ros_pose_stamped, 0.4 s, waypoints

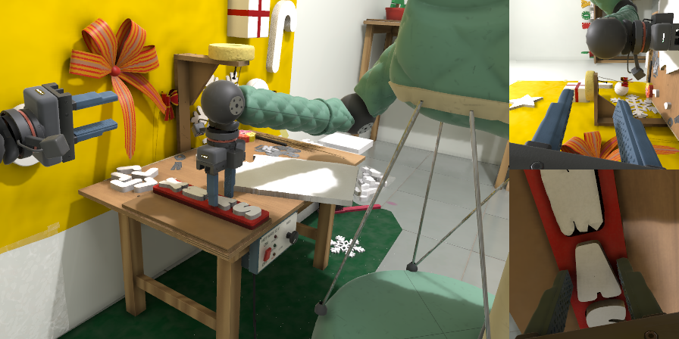R 469 175 442, -1 1 -100, 7 -100 -1, 45. L 514 407 661, -3 -100 7, 25 -7 -97, 41. Camera -75 787 827, 56 -75 -36, -79 -61 5
right_pose: {position: {x: 0.4694, y: 0.1746, z: 0.4423}, orientation: {x: -0.999, y: -0.034, z: 0.003, w: 0.003}}
right_gripper: {position: 0.0451}
left_pose: {position: {x: 0.5137, y: 0.4069, z: 0.6606}, orientation: {x: 0.094, y: 0.675, z: -0.727, w: 0.083}}
left_gripper: {position: 0.0406}

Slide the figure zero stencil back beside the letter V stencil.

right_pose: {position: {x: 0.4627, y: 0.1220, z: 0.4867}, orientation: {x: -0.996, y: -0.069, z: -0.049, w: 0.017}}
right_gripper: {position: 0.0560}
left_pose: {position: {x: 0.5171, y: 0.3939, z: 0.6542}, orientation: {x: 0.095, y: 0.686, z: -0.714, w: 0.104}}
left_gripper: {position: 0.0375}
